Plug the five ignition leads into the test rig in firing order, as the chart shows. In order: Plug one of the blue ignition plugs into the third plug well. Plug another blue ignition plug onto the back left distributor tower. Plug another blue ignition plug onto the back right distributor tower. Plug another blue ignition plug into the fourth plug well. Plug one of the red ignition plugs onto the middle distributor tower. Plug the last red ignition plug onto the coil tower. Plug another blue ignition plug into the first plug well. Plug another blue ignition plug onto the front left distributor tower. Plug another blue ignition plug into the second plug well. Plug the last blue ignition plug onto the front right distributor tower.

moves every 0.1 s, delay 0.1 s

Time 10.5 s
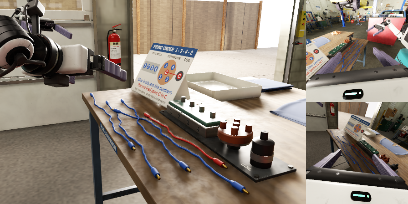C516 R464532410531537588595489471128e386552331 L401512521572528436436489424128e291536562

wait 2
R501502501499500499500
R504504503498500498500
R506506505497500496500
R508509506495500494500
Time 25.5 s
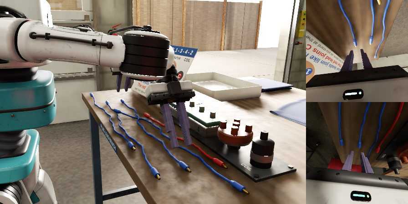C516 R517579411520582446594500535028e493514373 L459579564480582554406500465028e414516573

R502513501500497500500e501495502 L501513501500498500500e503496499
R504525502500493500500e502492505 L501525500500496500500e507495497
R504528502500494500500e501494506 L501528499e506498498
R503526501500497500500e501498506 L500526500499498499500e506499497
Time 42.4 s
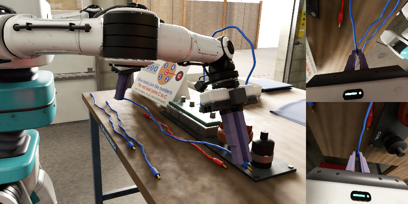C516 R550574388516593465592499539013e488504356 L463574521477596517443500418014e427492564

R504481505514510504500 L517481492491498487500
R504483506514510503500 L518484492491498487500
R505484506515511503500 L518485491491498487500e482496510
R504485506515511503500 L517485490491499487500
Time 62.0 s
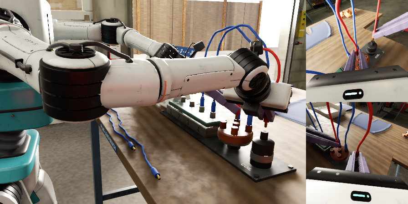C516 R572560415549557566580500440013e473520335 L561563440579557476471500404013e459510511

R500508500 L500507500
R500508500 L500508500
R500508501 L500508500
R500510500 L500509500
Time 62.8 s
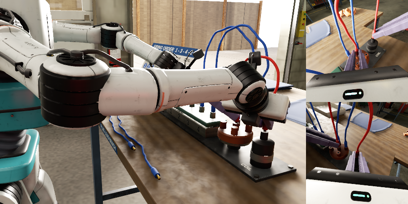C516 R572564415549556567580500440013e472522335 L561568440579556476471500404013e458513511

hold
hold
hold
R500511500500500500500 L500510501500500500500e499502501
R500515500501500499500 L500514501499500499500e500506500
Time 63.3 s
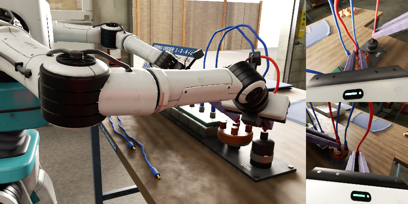C516 R572564415550555567580500440013e472522335 L561568440580555476471501404013e458513511

R500516500 L500516501
R500517500498500502500 L501516500501500503500
R501517500496500504500 L501515500502500505500
R501517500495500504500 L501512500501500505500
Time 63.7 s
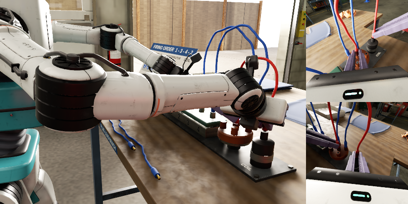C516 R572565415551554567580499440013e472523335 L561570440580554476471500404013e458514510

R501515500495500505500 L501512500501500506500
R501514500495499504500 L501511500502500506500
R501509500497499503500 L501507500501499503500
R500504500500500501500 L501503500500499500500
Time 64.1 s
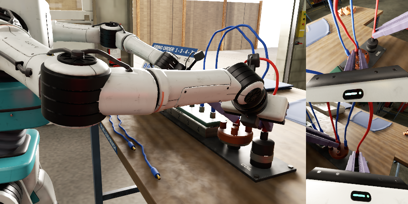C516 R572566415549558565580499440013e473522336 L561570440579557476471500404013e459513509

R500501500 L501500500
R500499500500500500500 L501498500500500500500
hold
R500498500
hold
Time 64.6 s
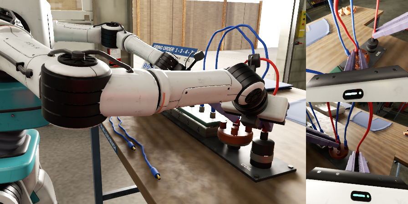C516 R572566415549557565580500440013e472522335 L561570440578557476471500404013e459512510

hold
R500498500500500500515 L501497500500500499515
hold
hold
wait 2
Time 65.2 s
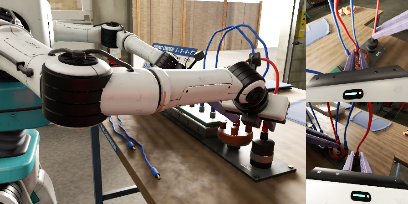C516 R572565415549557566580500440028e473521335 L561569440579557477471500404028e459512510

hold
R498502497 L495501502
R494499492 L488499504
R488496485 L480496505500501501500
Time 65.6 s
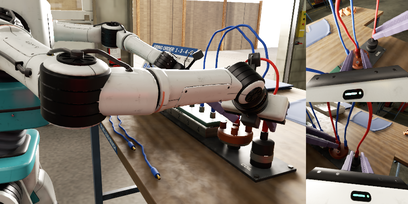C516 R571565413549557566580500440028e471521334 L559569441579557477471500404028e458512513

R482496479499499500500 L471495506502501502500e496487523
R477496477495497501500 L465494504505503505500
R472494479490495502500 L461494499508505509500
R470494482487494502500 L460494498511507512500
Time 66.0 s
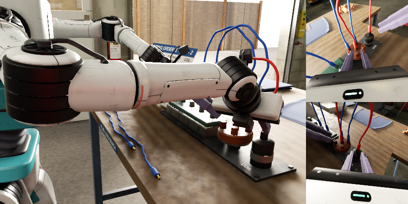C516 R561562404546563563582496443028e463516326 L544566442574564477467504406028e457504521

R470496485486493502500 L461496501512508513500
R472497488486493503500 L462498508512508513500e495473505
R474499492486493503500 L462501519512507513500
R475502495485493503500e500493499 L462504529511507513500
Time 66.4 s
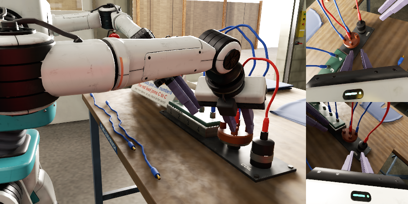C516 R548561399538576552588488454028e459513323 L527565446558579482455514412028e455493524

R477504497485493503500 L463506537511507512500
R478506499485493503500 L464507543511507512500
R479508501486493503500 L465508544510507512500
R480509502486493502500 L467508545510506511500
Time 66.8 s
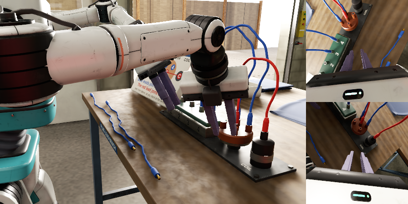C516 R538563398530588537592482466028e461511324 L512567464543590490443518420028e449489536

R480509502485493502500 L466508545510506511500
R480509502485493503500 L466508545510506512500e484492522
R481509502485493503500 L466508546510506512500
R481509502486493502500 L466507545510506511500
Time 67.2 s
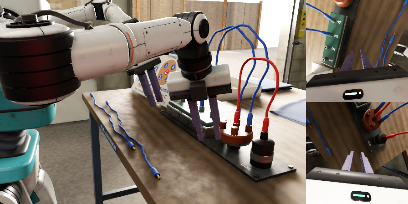C516 R530567399524595519596479481028e466511328 L497570484528596500433520428028e442486546

R480508502486493502500 L466507545510506511500
R480508502485493503500 L466507546510506511500
R481508503485493503500 L467507546511507511500
R481508503486493502500 L467506546511506511500e484495514
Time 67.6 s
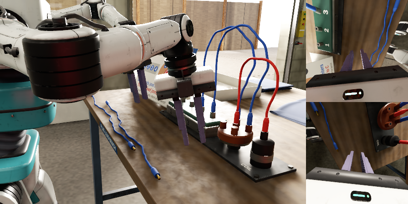C516 R521571400520598500598480496028e473512333 L483573503514598513424519438028e434485555

R481508502486494502500 L466506546510506511500e483495514
R481508501485494503500 L466505545510506511500
R481507502485493503500 L467505545510506511500
R481507502486493502500 L468506545510506511500
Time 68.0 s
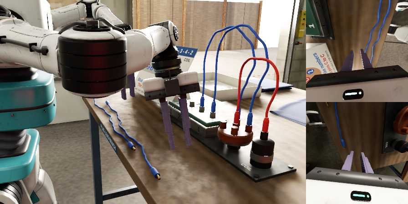C516 R512574401518597481598484510028e480513342 L468576523501596527416515448028e426484562

R481507502486493502500e516497524 L468505545510506511500
R481506502485493503500e517492526 L467504545510506510500e481500512
R482505502485494503500e516491528 L468504545510506510500e481502512
R482506503486494502500e515492530 L468504545510506511500e479512515
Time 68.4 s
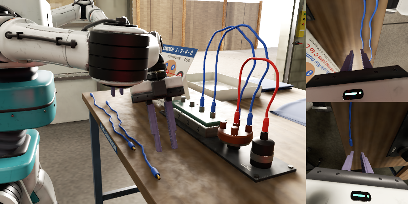C516 R504577401517591461597491523028e487511353 L454578543490591541409508458028e417485569

R482506503486493502500e514493531 L468504545510506511500
R484504502488494502500e512492530 L472504539509505509500
R489503501491496502500e508493522 L480502528507504506500
R494502500495498501500e504497513 L489501516504502504500
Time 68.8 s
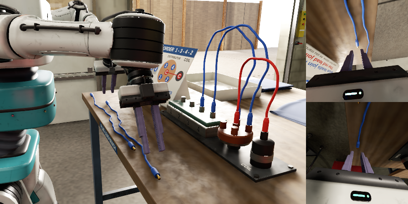C516 R498579402519583447594499533028e492507365 L442579560482583553406501466028e408490574

hold
hold
L500500500
hold
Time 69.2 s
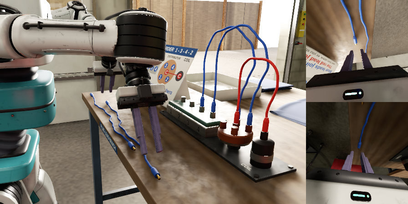C516 R497579402519582446594499533028e492507366 L441579562481582554406500467028e408489574

R501507500e501499502 L501507497
R505519499e502495506 L502518492500499500500e514512497
R506527498500499500500e502494508 L503526491e515522498
R505528498e501499508 L502529494e513523498
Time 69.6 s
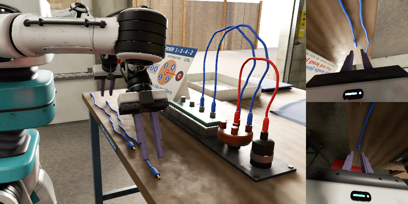C516 R499586402519582446594500534028e493506368 L442586559480582554406499466028e413495573

R502523499 L501524497500500499500
R500515500 L501515499
R500508500 L500508499
hold
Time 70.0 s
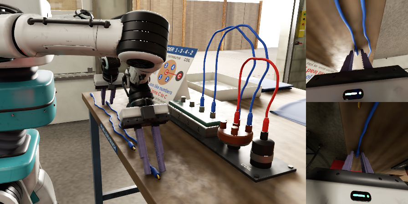C516 R499593402520582446594499534028e493508370 L442593558480582554406500466028e416499572

hold
R500502500500500501472 L500503500499500500472
hold
hold
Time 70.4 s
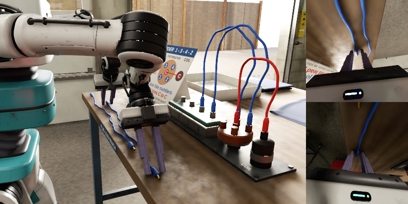C516 R499593402519582446594500534028e493508370 L442593558480582554406500466028e416499572

hold
hold
hold
hold
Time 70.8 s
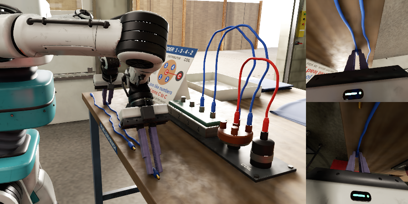C516 R499593402519582446594500534013e493508370 L441593558480582554406500466013e415499572

hold
R502492501503502501500 L503493501498498499500
R503481501506504501500 L505481500495497497500
R504468501509506502500 L506467498491495496500
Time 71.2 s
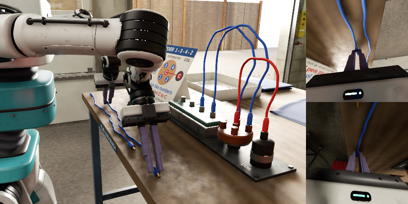C516 R500589402517584449595499531013e492505366 L443589558481584550407500463013e412497574

R505460502511507503500 L507459497489493495500
R507461504513509503500 L511461496488492494500
R508467506514510503500 L515467494488492493500
R509474508514510502500 L517474492488491493500
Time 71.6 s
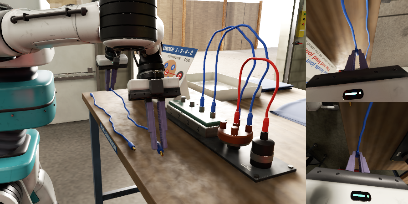C516 R502573404508594465598499519013e487498354 L447573556485593532412502453013e399492577

R510481509514511501500 L519481490488491492500
R511485510514511500500 L520485490488490492500
R511485510514511500500 L521485490489490491500
R511485511515511500500 L522485489489491491500
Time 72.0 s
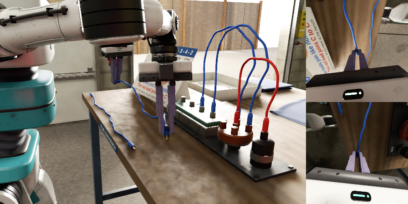C516 R507565408503599485600497501013e482497346 L456565552493599513420502440013e395492578

R512485511515511499500 L522485489489491490500
R512486512514511499500 L523485489489490490500e494497500
R513486513514511498500 L524485488489490490500
R515485513515511497500 L526486488490491489500
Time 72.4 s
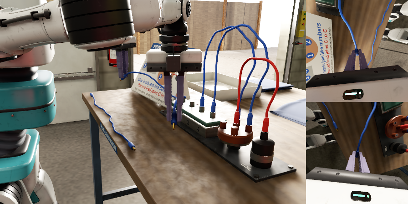C516 R513559413504600507599497484013e478498341 L466558547507600496430502428013e392491578

R516485513514511497500 L527486487491491489500
R516486514514511497500 L528486487491490489500
R517486515514511496500e493500492 L530486487491490488500
R518486515513511495500e493499492 L531486487491490488500
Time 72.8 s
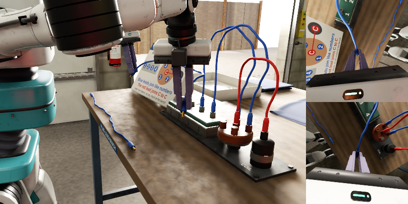C516 R520552419512596527594498466013e475498337 L479552541525596485442502419013e392492578

R519486515513511494500 L531486487492490488500
R521489516513511494500 L533489486493490488500
R523491517513511494500 L536490485493490487500
R525493517513512493500 L539493485493490487500
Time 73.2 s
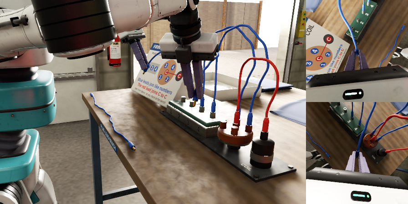C516 R529547427525588541587498450013e474499335 L494547535544587480456502410013e395492578

R527495517513512492500 L540497486493490487500e513499497
R530499519512511492500 L544501485494490486500
R533503520512511492500 L548505485496490485500
R535509520512511491500e507507507 L549512484496491486500
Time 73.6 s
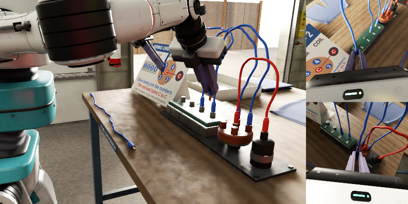C516 R542546435543575550576499436013e475503336 L513547528563575481470501405013e404492576

R532515520511510490500 L547516484496492486500
R522523517510507490500 L534524485496494486500
R510529514509504491500 L519531486497496487500
R501526510507502493500 L508527490498498490500
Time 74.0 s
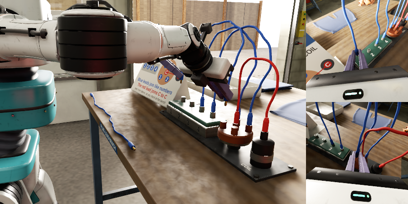C516 R552556442558560555569500427013e478509339 L528557521578560484479500402013e414500573

R498518506504500496500 L502518493499500494500
R498509502502500498500 L500509497
R499504500 L500504500500500499500
R500501500 L500501501
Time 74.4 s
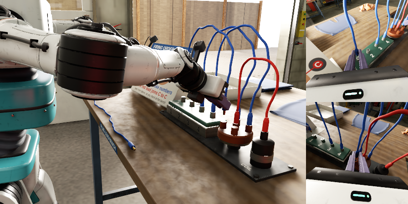C516 R552561444561555557568500427013e477513339 L529562519581555483479500402013e415507573

hold
hold
hold
hold
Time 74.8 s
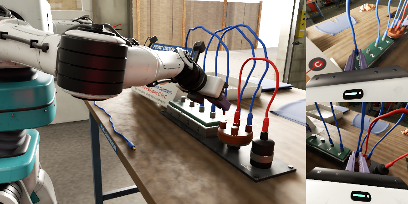C516 R552561444561555557568500427013e477513339 L529562519582555483480500402013e414507573

hold
hold
hold
hold
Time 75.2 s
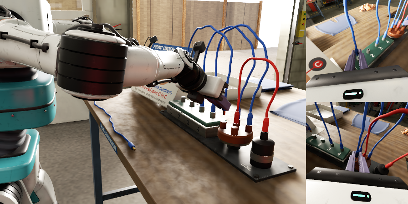C516 R552561444561555557568500427013e477513339 L529562519581555483480500402013e414507573

hold
hold
R500503500 L500503500
R500506500 L501506500500500501500
